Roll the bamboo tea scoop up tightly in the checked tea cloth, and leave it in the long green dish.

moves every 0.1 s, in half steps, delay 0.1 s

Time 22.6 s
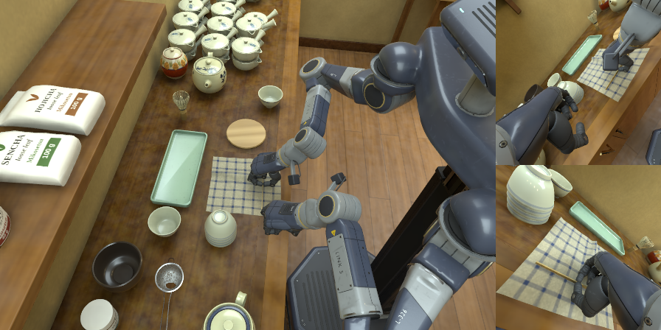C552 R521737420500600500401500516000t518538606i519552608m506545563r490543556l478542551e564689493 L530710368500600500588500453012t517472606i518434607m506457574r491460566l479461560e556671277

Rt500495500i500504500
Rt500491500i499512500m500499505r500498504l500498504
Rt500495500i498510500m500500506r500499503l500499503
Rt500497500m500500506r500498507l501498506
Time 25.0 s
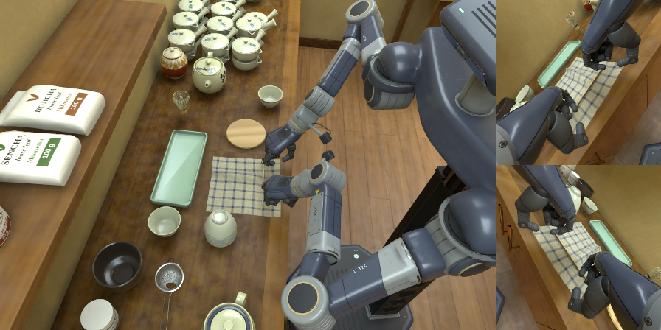C552 R533730436500600500409500459013t518527606i518567608m506544574r490540566l479539559e594650511 L532730401500600500588500453012t517472606i518434607m506457574r491460566l479461560e539683311

R499544498 L501544498
R499542498 L501542498
R502528499 L501528498
R502512499 L501512498
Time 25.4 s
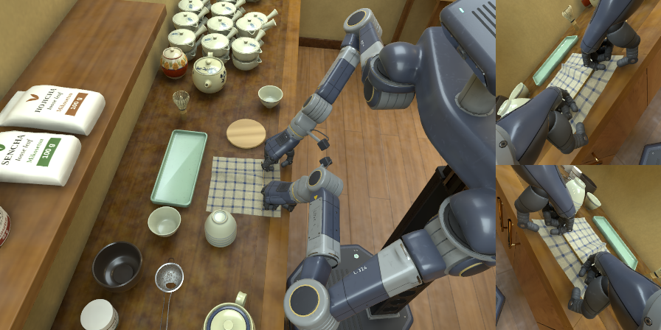C552 R533738436500600500409500459013t518527606i518567608m506544574r490540566l479539559e594659511 L532738401500600500588500453012t517472606i518434607m506457574r491460566l479461560e541686311

L503506497
Rt499500501
Lt500501501i499499502
Ri499500502
L503504497
R502504501t500504501i500497502 Lt501497501i500503502
Rt500505500i500496501 L501504498t500495500i500504501
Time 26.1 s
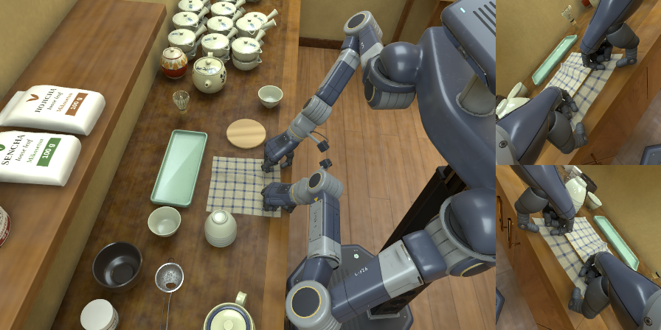C552 R533738436499600499409499459012t517528606i517566607m506544574r490540566l479539559e595660510 L532738401499600501588501453012t517472606i517434607m506457574r491460566l479461560e542687310

hold
Ri500496501 Li500505501
Ri500496501
Rt500501500 Lt500499500i500504501
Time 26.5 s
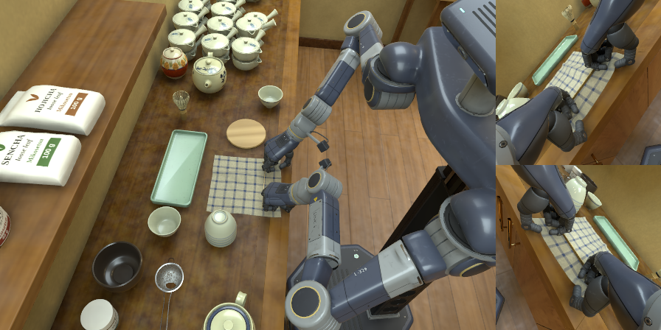C552 R532738436499600499409499459005t517532606i518561607m506544574r490540566l479539559e595660510 L531738401499600501588501453005t517467606i518439607m506457574r491460566l479461560e542687310

Rt500502500i500496501 Lt500498500i500504501
Rt500503500i500496501 Li500504500
Rt500503500 Lt500497500i500504501
Rt500503500i500497501 Lt500497500i500504501
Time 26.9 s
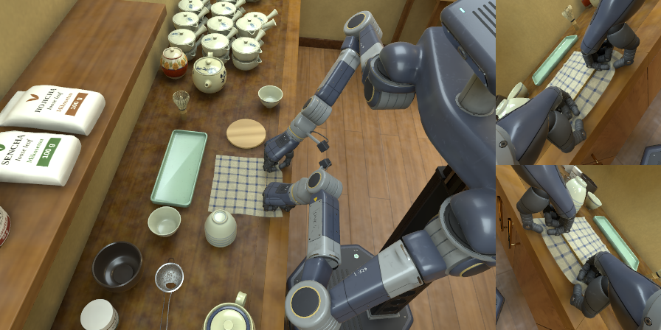C552 R533738436499600499409499459000t517535606i519556607m507544574r490540566l479539559e595660510 L531738401499600501588501453000t517465606i519443607m506457574r491460566l479461560e542687310

Rt500503500i500497501 Lt500497500i500504501
Rt500503500i500501501 Lt501497500i500498501
Rt500503500 Lt500497500
Rt500503500 Lt500496500
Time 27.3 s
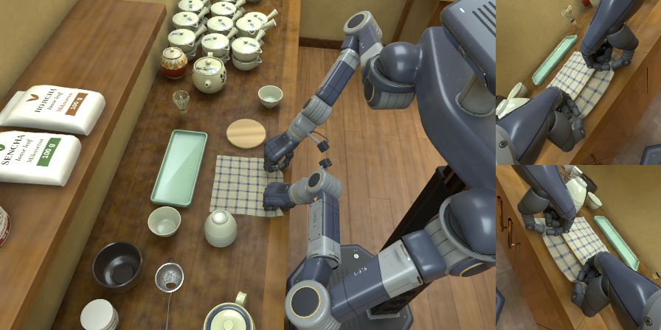C552 R533738436499600499409499459000t517538606i519555606m507544574r490540566l479539559e595660510 L531738401499600501588501453000t517462607i519446607m506457574r491460566l479461560e542687310

Rt500503500 L503504497t500496500
Rt500504500 Lt500496500
Lt500496500
Rt500504500i499501501 Lt500496500
R501504502502500499500i499501501 Lt500496500
Rt500499500 Lt501499499i500501500
Rt501503498i501497500m500500499r500500499 Lt501495496i500505498m500500498r499500498l500499499
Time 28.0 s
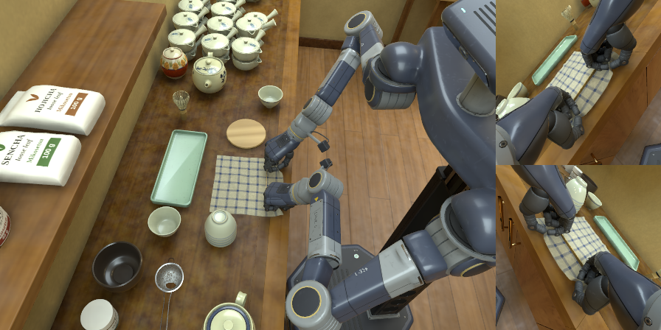C552 R533738436499600500409499459000t517542606i519557607m507544574r490540566l479539559e595660510 L532738401499600501588501453000t517457607i519443608m506457574r491460566l479461560e542687310

Rt501506496i501494498m500500497r500500497l501500497 Lt502492494i501508496m500500497r500500497l500500497
Rt501509495i501492497 Lt502490494i502509496m500500497
Rt501509495i501493497m500500497r500500497 Lm500500497r500500497l501500497
Rm500500497r500500497l501500498 Li501508497m500500497r500500497l501499497
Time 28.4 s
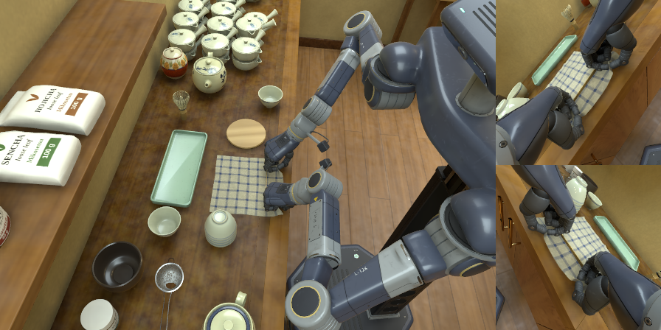C552 R533739436499600500409499459000t517541606i519556606m507544571r490540563l479539557e594660510 L532738401499600500588501453000t518457606i520444606m506456571r490460563l479461557e542687310

Rm500500497l500500498 Lm500500497
Rm500500497r500500497l500500498 Lm500500497r500500497l500500498
Rm500500497r500500497l500500498 Lm500500497r500500497l500500498
R498494501m500500497l500501498 L499494496m500500497l500500498e494490502
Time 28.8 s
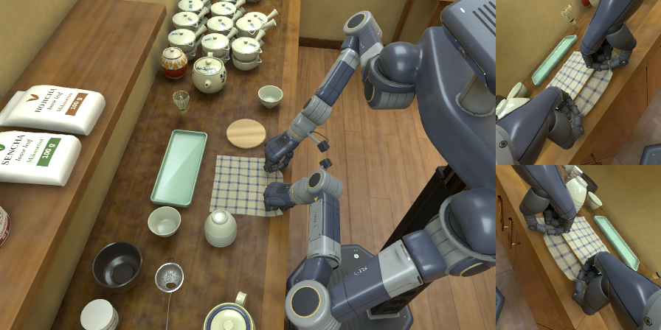C552 R533739436499600500409499459000t518541606i519556606m507544568r490540560l479539554e595660510 L532738402499600500588501453000t517457606i519444606m507456568r491460560l479460554e542687311

R496478501m500500497r500501498l500501498 L495480497m500500497r500499497l500499498e490482501
R488470501m500500497l500501498 L485470498m500500497
R475474501m500501498r499501498 L477474498m500499498l500499499
R467484501m500501498r499501499l500501499 L468484496r499499499l500499499
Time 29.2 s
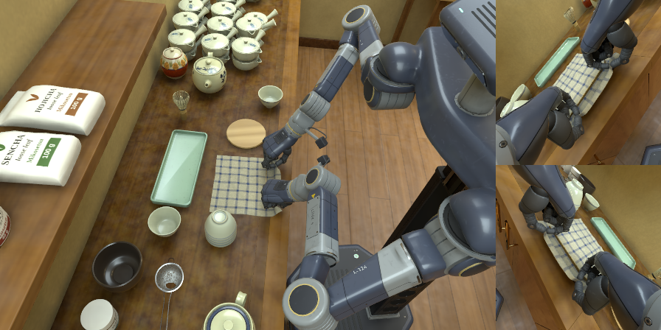C552 R530734436500600500409500459000t517541606i519556606m507544564r491541558l479541552e592656511 L529734401500600500588500453000t517457607i519444607m507456564r491459557l479459552e540684310

R461492500 L460492496m500499499
R463504502r500502499e459488495 L462504498r499499499
R469516502r500501499e465502495 L468514498
R482514501t501506496i501495497m500500501r500501500e482510496 L483514498t501493495i501506497m500500501r500499500l500500501
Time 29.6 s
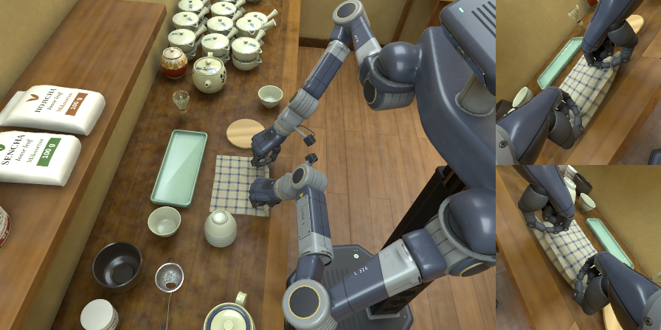C552 R522734437500600500409500459000t517541606i519556606m507545563r490542556l478541551e584651510 L521734401500600500588500453000t517457607i519444607m507455563r490458556l478458551e540682309

Rt501498499i500501500m500499505r500499504l501498502 L496506499t501502498i500500499m500501505r500502502l501501503
R501500498t500490502i499507501m500501508r500497506l501498505 Lt500511501i499493501m500501506r500501506l501502507
Rt500488501i498509501m500499510r500499505l501498507 Lt501513500i499491501m500501507l500502505
Rt499489501i498509501l500499506 Lt500512501i499491501m500500504r500500504l500501503
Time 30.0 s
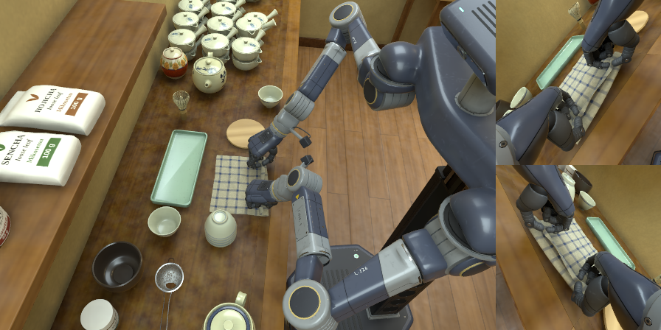C552 R520736437500600500409500459000t518537606i519559607m507545569r490540561l479539554e582653510 L519735401500600500588500453000t517463606i518441607m507456568r490460560l479460555e540683309

Rt500493500i499504501r500500502 Lt500506500i499496500m500500506r500500502l500500502
Rt500496500r500499503 Lr500500502
Rt500496500i500501500 Lt500501500i500499500r500500502
R492482500t499494500i499503500r500500502 L492484500t500503500i500497500r500500502l500500501
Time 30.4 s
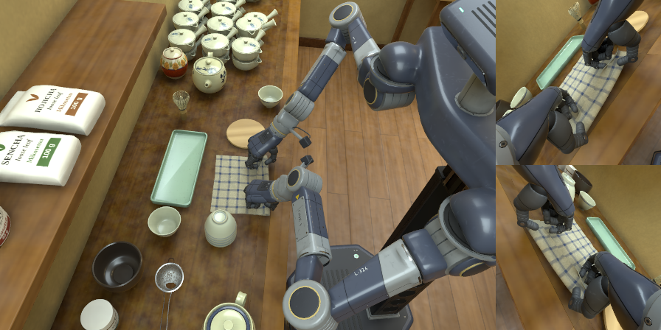C552 R520736437500600500409500459011t518528606i517565608m507543574r490540564l479539559e582653510 L519735401500600500588500453011t517471607i517435608m507457574r490459563l478461558e540683309

R475458501t499494500i500503500 L474460505r500500502
R449458502t500498500r500501501 L446456508l501500501e482466511
R419474507t500501500 L416472510e482468517
R400484513 L400484513e484476525
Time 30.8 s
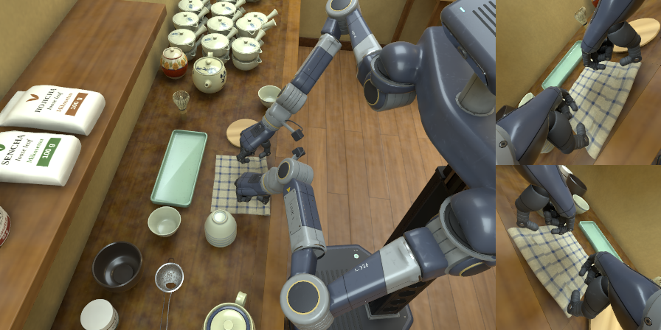C552 R511729438500600500409500459018t517523606i517568608m507543574r490540566l479539559e576644508 L510728403500600500588500453015t518474607i517432608m507456574r490459565l479461559e538678311

R394488514500500500500t500502500 L396488514e485480529
R424490508e454484475 L424490510e490486523
R471492502 L470494504
hold
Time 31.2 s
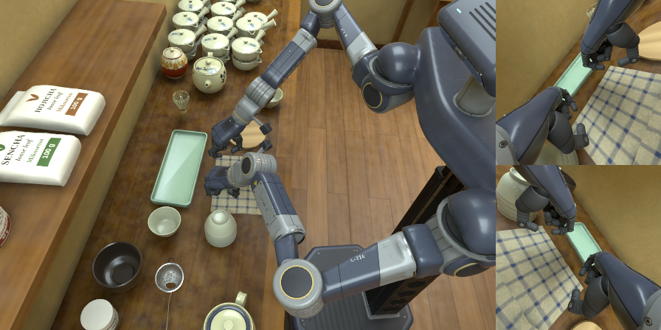C552 R492727440501600500409501459016t517525606i517568608m507543574r490540566l479539559e562635501 L491727406501600500588499453015t518474607i517432608m507456574r490459566l479461559e534674316

hold
hold
L501502496
R499500498
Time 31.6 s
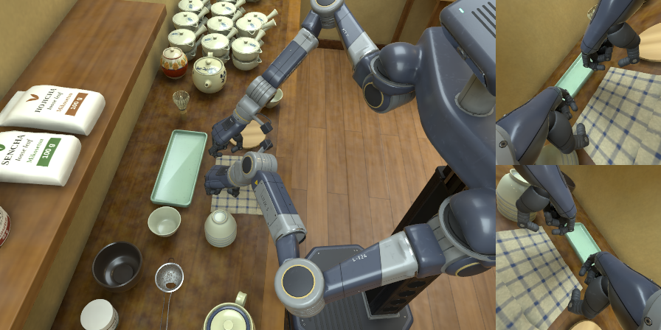C552 R492726441500600500409500459016t517525606i517568608m507543574r490540566l479539559e563636501 L491726406500600500588500453015t518474607i517432608m507456574r490459566l479461559e534674316

hold
hold
L506498498
hold
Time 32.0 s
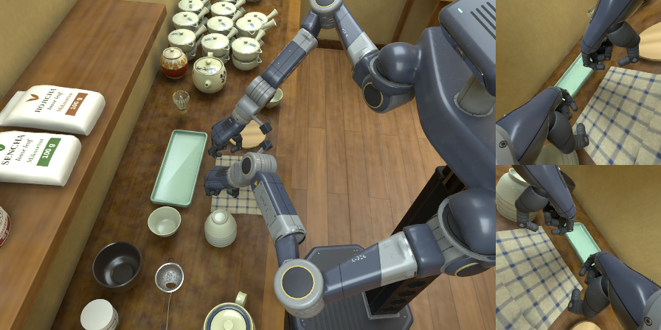C552 R492727441500600500409500459016t517525606i517568608m507543574r490540566l479539559e562636501 L491726406500600500588500453015t518474607i517432608m507456574r490459566l479461559e534674316

hold
R499504498 L497504497
R483524498496500501500 L483524498496500499500
R466542499492500500500 L469542500492500500500
